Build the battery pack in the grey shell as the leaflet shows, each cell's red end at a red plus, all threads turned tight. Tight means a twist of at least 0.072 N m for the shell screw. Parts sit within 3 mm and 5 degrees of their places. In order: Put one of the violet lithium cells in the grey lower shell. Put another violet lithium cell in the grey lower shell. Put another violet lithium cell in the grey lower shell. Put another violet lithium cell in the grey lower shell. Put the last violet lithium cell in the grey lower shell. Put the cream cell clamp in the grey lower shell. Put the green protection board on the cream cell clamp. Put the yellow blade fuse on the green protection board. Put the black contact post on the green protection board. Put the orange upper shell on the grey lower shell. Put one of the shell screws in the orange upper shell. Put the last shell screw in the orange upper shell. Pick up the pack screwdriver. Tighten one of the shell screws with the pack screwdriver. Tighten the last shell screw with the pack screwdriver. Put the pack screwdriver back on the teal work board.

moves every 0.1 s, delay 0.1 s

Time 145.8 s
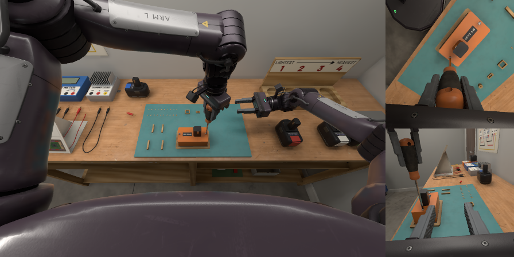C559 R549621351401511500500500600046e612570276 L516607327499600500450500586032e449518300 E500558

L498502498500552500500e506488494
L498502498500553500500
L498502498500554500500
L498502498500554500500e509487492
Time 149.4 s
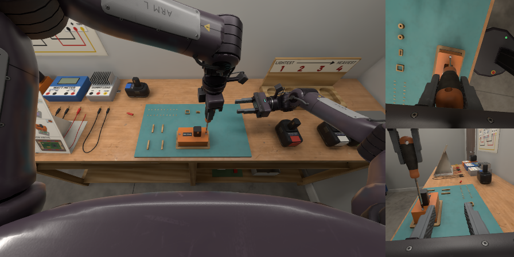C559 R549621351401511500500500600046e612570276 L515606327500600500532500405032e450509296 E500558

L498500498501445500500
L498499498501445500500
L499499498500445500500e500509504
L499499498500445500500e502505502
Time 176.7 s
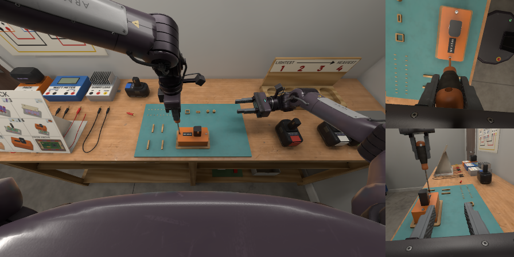C559 R549621351401511500500500600046e612570276 L484607328500600500485500401032e428501289 E500558

L499501499500530500500e503501502
L499501498500511500500
hold
hold
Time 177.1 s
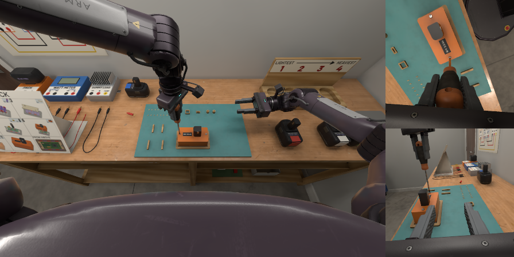C559 R549622351401511500500500600046e612570276 L484607328500600500450500413032e428501289 E500558

L499498499500495500500
L499495499500488500500
L498495499500471500500
L498497498500454500500
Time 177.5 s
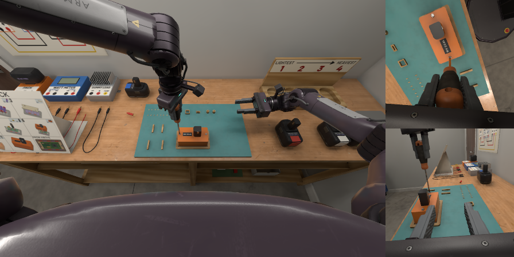C559 R549622351401511500500500600046e612570276 L484606328500600500463500407032e427502289 E500558

L498499498500446500500
L499499498500445500500
L499499499500445500500e495512506
L499499499500445500500
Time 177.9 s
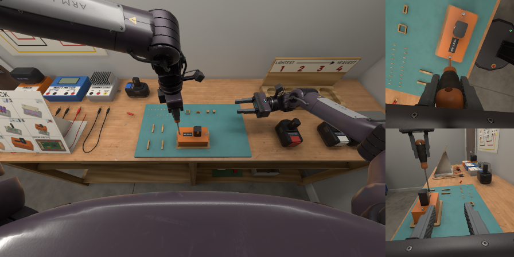C559 R549621351401511500500500600046e612570276 L484606327500600500541500409032e423507292 E500558

L499499498500445500500
L499499498500445500500e496511506
L499500498501445500500
L499500498500445500500
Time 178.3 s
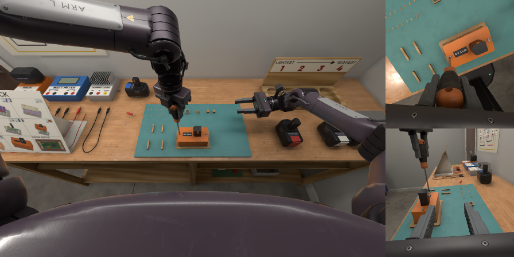C559 R549621351401511500500500600046e612570276 L484606327500600500595500469032e420512294 E500558

L499499498500445500500e501505503
L499499498500445500500e503499501
L499499497500445500500e501501501
L499499498500445500500e503500501
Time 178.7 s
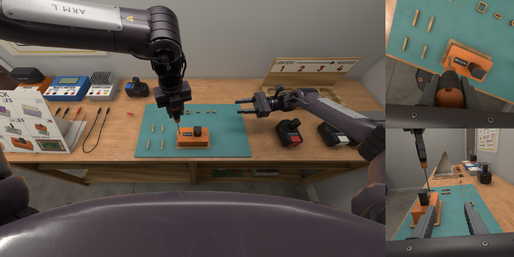C559 R549622351401511500500500600046e612570276 L484606327500600500586500550032e419514294 E500558

L499499499500445500500e504500501
L500499499500445500500e504499501
L500500498500445500500e503502502
L499499499500444500500e503500501
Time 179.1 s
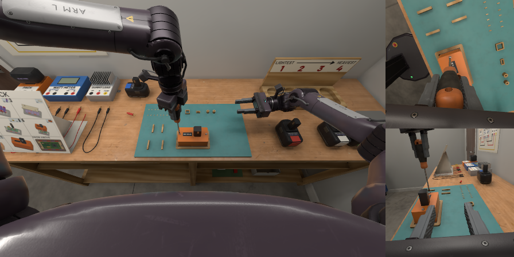C559 R549621351401511500500500600046e612570276 L484606327500600500521500598032e420513295 E500558

L499499499500445500500e502501501
L499499499500445500500e502500501
L499499499500445500500e502501502
L499500499500447499500
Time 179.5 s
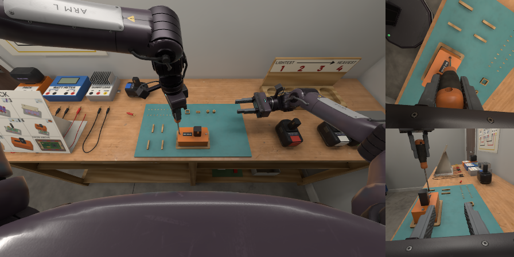C559 R549621351401511500500500600046e612570276 L484606327500600500441500581032e420513295 E500558

L499503499500460499500e500509504
L499505499500476500500
L500503499500492500500
L499501498500506500500
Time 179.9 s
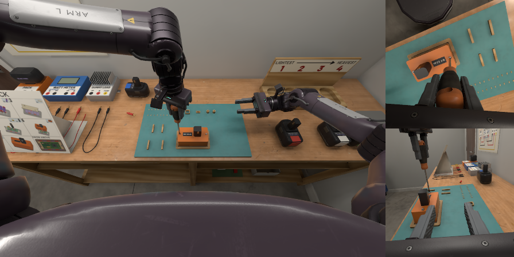C559 R549621351401511500500500600046e612570276 L484607327500600500409500542032e420516296 E500558

L499501498500526500500
L499501498499544500500e505492498
L498501498499552500500
L498501498500553500500
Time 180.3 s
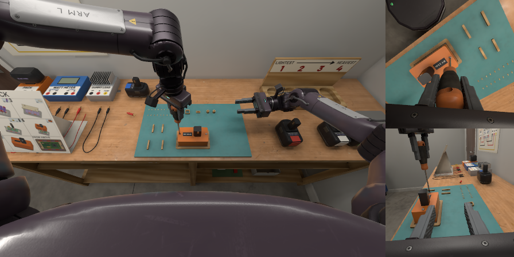C559 R549621351401511500500500600046e612570276 L484607327500600500437500577032e421513295 E500558

L498501497500553500500
L498501497500553500500
L498501498500553500500
L498501498500553500500e509490497
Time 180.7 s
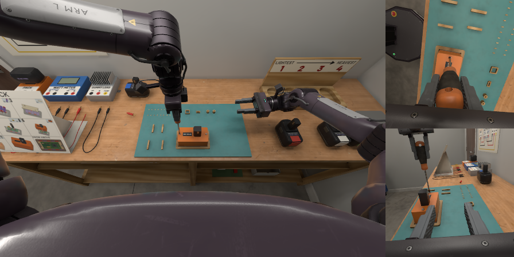C559 R549621351401511500500500600046e612570276 L484607327500600500510500599032e422509293 E500558

L498501498500553500500
L498501498500553501500
L498501498500553501500e512489495
L498501499500553500500
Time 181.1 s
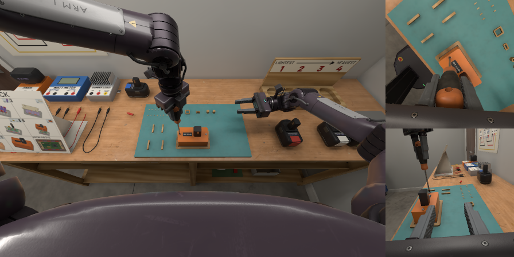C559 R549622351401511500500500600046e612570276 L484607327500600500578500562032e425504290 E500558

L498501499500553500500
L498501499500553500500e508496499
L498501499500553500500
L498501499500553500500e504501502
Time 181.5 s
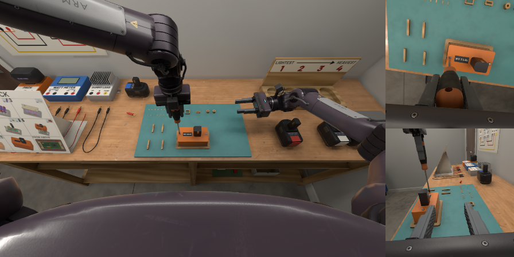C559 R549621351401511500500500600046e612570276 L484607327501600500599499488032e427501288 E500558

L499501499500553500500e503503503
L499501499500552500500e502503504
L499501498500553500500
L499501498500553500500e503502502
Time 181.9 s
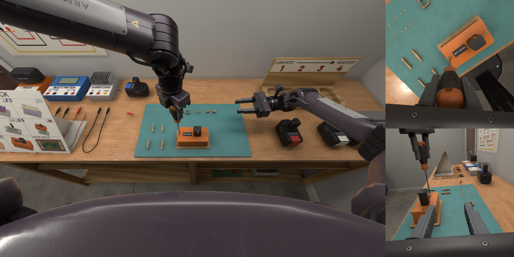C559 R549621351401511500500500600046e612570276 L484607328500600500561500421032e428500288 E500558

L499501498500553500500e502504503
L499501499500552500500e501504503
L499501499500552500500e502502502
L499501499500549500500e500504504
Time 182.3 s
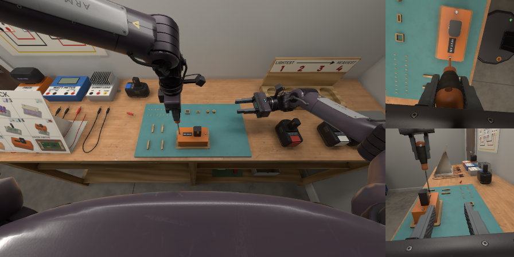C559 R549621351401511500500500600046e612570276 L484607328500600500486500401032e428501289 E500558

L499501499500531500500
hold
hold
hold
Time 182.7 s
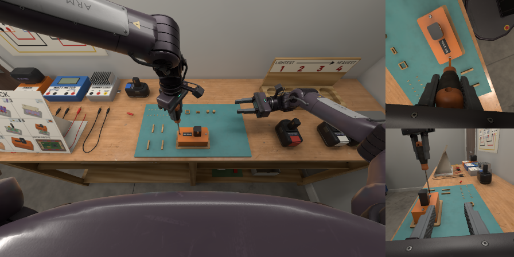C559 R549622351401511500500500600046e612570276 L484607328500600500450500413032e428501289 E500558

L498498498500495500500
L498495498500488500500
L498495499500471500500
L499497499500454500500
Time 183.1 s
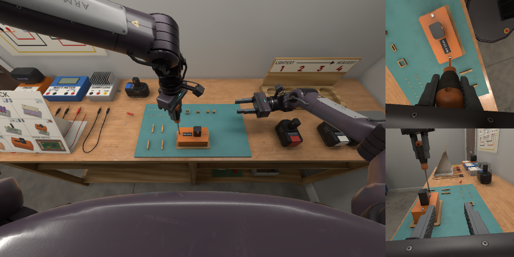C559 R549622351401511500500500600046e612570276 L484606327500600500463500407032e426502289 E500558

L499499498500446500500
L499499499500445500500
L498499499500445500500
L498499498501445500500
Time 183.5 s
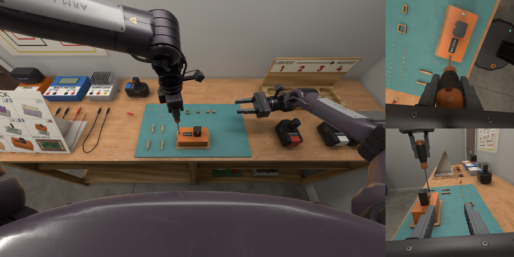C559 R549622351401511500500500600046e612570276 L484606327500600499541499409032e422508292 E500558

L498499497500445500500e497511505
L499499498500445500500
L499500498500445500500
L499500498500445500500e499509505
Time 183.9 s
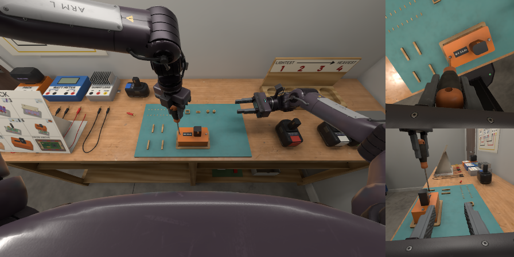C559 R549621351401511500500500600046e612570276 L484606327500600500595500470032e420513294 E500558

L499499498500445500500e503501502
L499499498500445500500e504499501
L500499498500445500500e504498500
L500499498500445500500
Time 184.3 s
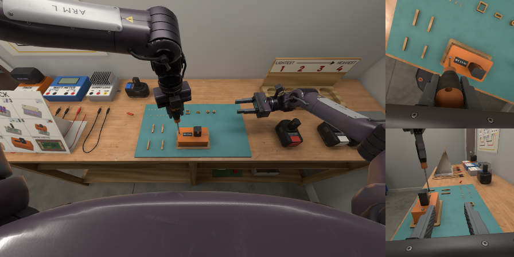C559 R549622351401511500500500600046e612570276 L484606327500600500586500550032e420513294 E500558

L499499498500445500500e503500501
L499500499500444500500e503499501
L499499499500445500500e504500501
L500499499500445500500e503500501
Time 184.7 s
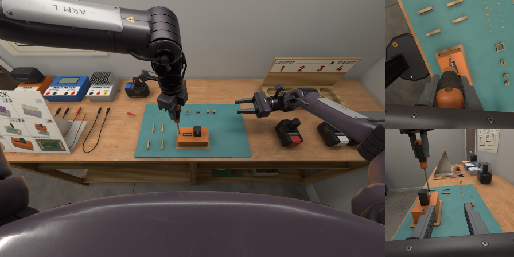C559 R549621351401511500500500600046e612570276 L484606327500600500520500598032e420514295 E500558

L499499499500445500500e502502502
L499499499500445500500e502500501
L499499499500445500500
L499500499500447500500
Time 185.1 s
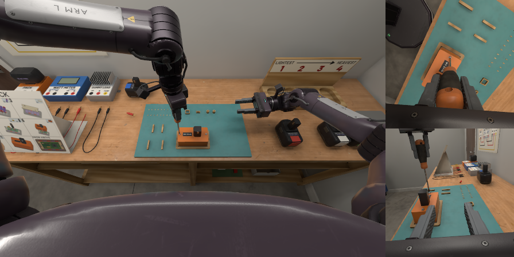C559 R549621351401511500500500600046e612570276 L484606327499600500441500581032e420514295 E500558

L499503499500460499500
L499505499500476499500
L499503498500492500500
L499501498500506500500
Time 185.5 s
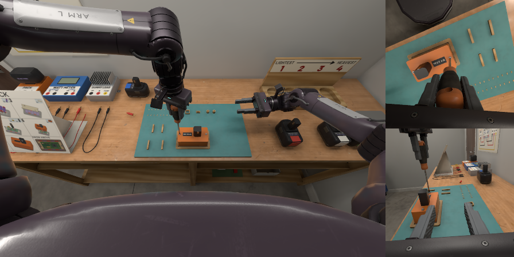C559 R549621351401511500500500600046e612570276 L484607327500600500409500542032e419518296 E500558

L499501498500525500500
L499501498500543500500
L499501498499552500500e506489497
L498501498499553500500
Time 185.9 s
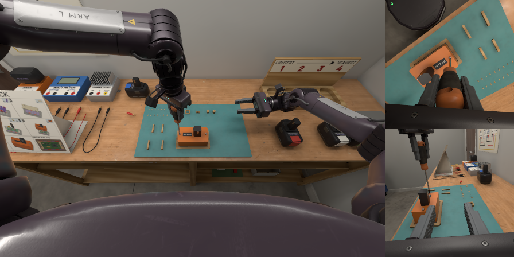C559 R549621351401511500500500600046e612570276 L484607327500600500436500577032e420515296 E500558

L498501498500553500500
L498501497500554500500e507490497
L498501498500554500500
L498501498500553500500
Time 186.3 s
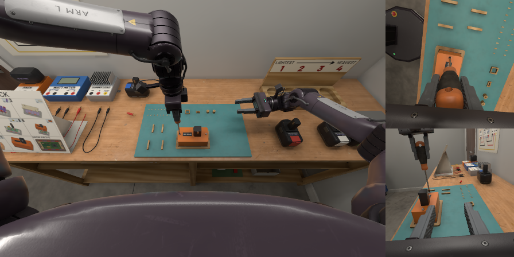C559 R549621351401511500500500600046e612570276 L484607327500600500511500599032e421510293 E500558

L498501498500553500500e510489496
L498501498500553500500
L498501498500553500500
L499501498500553500500e512489496
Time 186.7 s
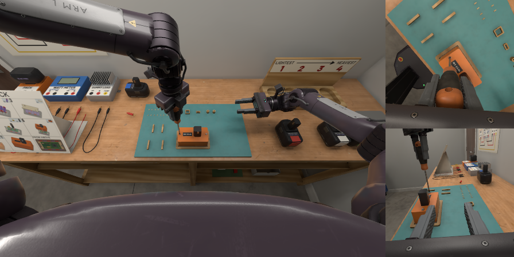C559 R549621351401511500500500600046e612570276 L484607327501600500579499562032e424506291 E500558

L499501499500553501500
L498501499500553500500
L498501499500552500500e506497499
L498501499500553500500e505500501
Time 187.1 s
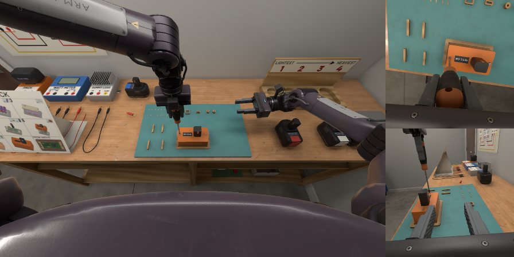C559 R549622351401511500500500600046e612570276 L484607327500600500599499488032e427501289 E500558

L498501499500553500500e503503503
L498501499500553500500
L499501499500553500500e504502502
L499501499500552500500e501505504
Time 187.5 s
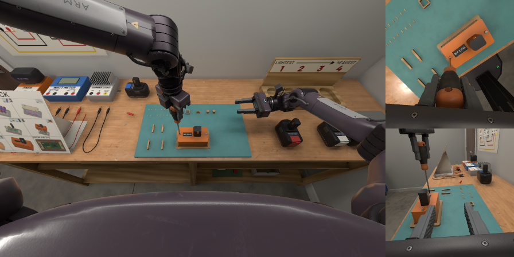C559 R549622351401511500500500600046e612570276 L484607328501600500560499420032e428501289 E500558

L499501499500553500500e503503503
L499501499500553500500e504499501
L499501498500552500500e503501502
L499501498500549500500e502502502
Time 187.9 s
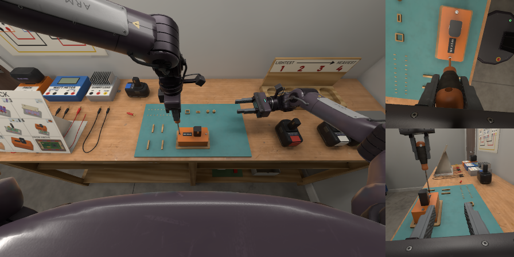C559 R549621351401511500500500600046e612570276 L484607328500600500486500401032e428501289 E500558

L499501498500531500500
L499501499500511500500
hold
hold
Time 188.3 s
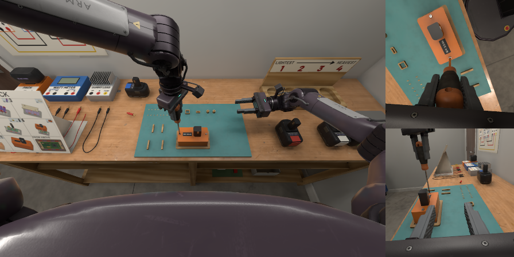C559 R549621351401511500500500600046e612570276 L484607328500600500451500413032e428501289 E500558

L498498498500496500500
L498495498500488500500
L498495499500471500500
L499497499500454500500
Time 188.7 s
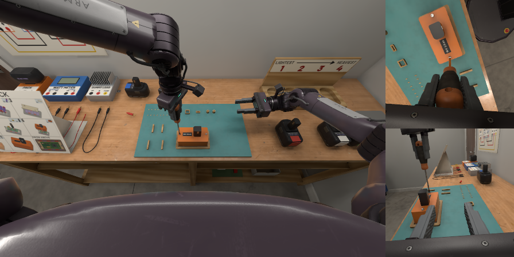C559 R549621351401511500500500600046e612570276 L484606327500600500463500407032e427502289 E500558

L499499498500446500500
L498499498500445500500
L498499499501445500500e495512507
L499499499501445500500
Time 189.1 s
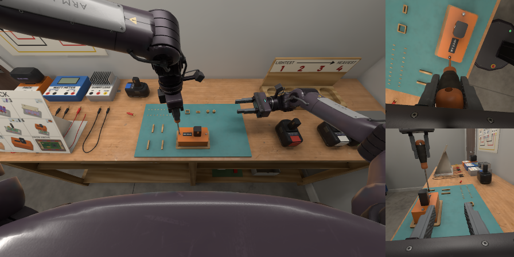C559 R549621351401511500500500600046e612570276 L484606327500600500541500409032e423507292 E500558

L499499498500445500500
L499499498500445500500e497512506
L499500498500445500500
L499500498500445500500
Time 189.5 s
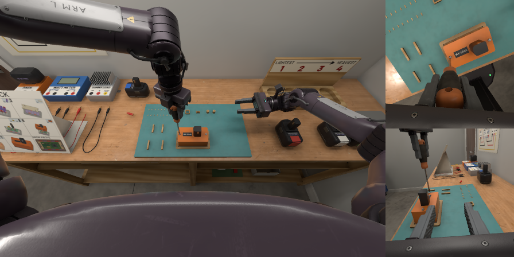C559 R549621351401511500500500600046e612570276 L484606327500600500595500469032e420512294 E500558

L499499498500445500500e500505503
L499499498500445500500e503499501
L499499498500445500500e502501501
L500499498500445500500e503500501
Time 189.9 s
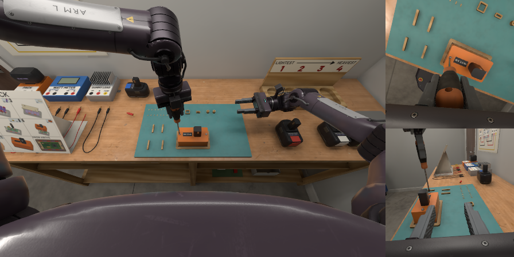C559 R549621351401511500500500600046e612570276 L484606327500600500586500550032e420514295 E500558

L499499498500445500500
L499499498500445500500e503499501
L499500499500445500500e503499501
L500499499500445500500e504500501
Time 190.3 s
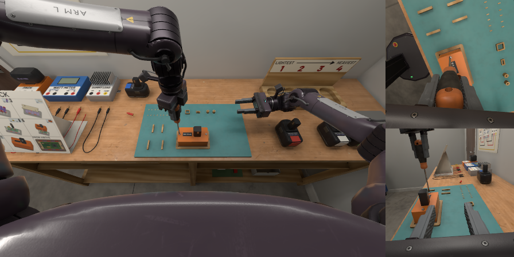C559 R549622351401511500500500600046e612570276 L484606327500600500521500598032e420514295 E500558

L500499499500444500500e503501501
L499499499500444500500e502502502
L499499499500445500500e502500501
L499500499500448500500
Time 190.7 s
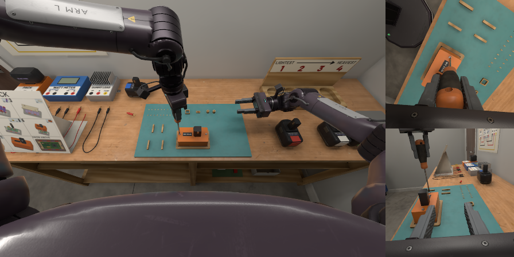C559 R549621351401511500500500600046e612570276 L484606327500600500441500580032e420514295 E500558

L499503499500461500500e500506503
L499505499500477499500
L499503499
L499501498500505500500
